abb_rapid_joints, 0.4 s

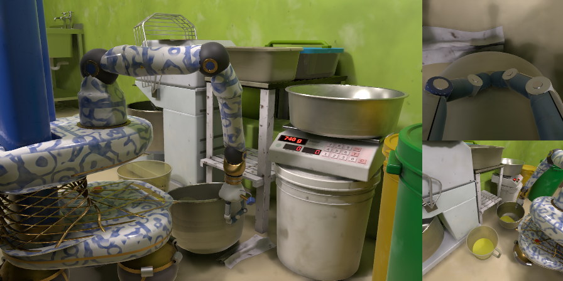R joints 54 79 19 97 -64 17 -133, 393 -225 172, 1 8 -100, -84 54 3, 1, tips 0 -11 143, 8 0 143, -7 2 146. Torso joints 136. Camera -413 -1027 769, 64 72 -26, 75 -66 1
MoveAbsJ [53.7,79.4,19.5,96.5,-63.8,17.5,-133.3], vmax, fine, tool0;
g_MoveTo 1.0;
Set_thumb [0.0,-10.6,143.1];
Set_index [8.1,0.2,142.7];
Set_middle [-6.6,1.7,145.6];
Set_torso [136.0];

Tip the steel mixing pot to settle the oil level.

MoveAbsJ [18.3,69.1,-6.9,110.2,-65.3,-1.0,-102.8], vmax, fine, tool0;
g_MoveTo 11.9;
Set_thumb [-1.0,1.0,136.5];
Set_index [-13.7,7.0,131.6];
Set_middle [19.6,-15.4,120.5];
